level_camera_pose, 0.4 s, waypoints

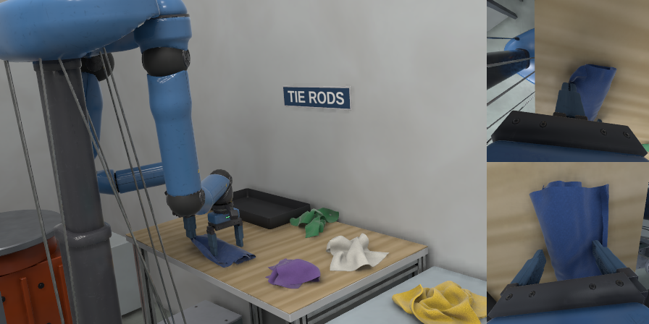R -115 662 1740, 0 100 -1, -81 0 -59, 90. L -234 625 1796, 0 100 0, 80 0 59, 2. Base. Camera 1544, -2 22 98, 100 9 0
R471665685500600499419500441090 L441656699500600500580500559002 B500500500

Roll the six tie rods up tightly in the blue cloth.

R471666685500600499419500441090 L441656699500600500580500559003
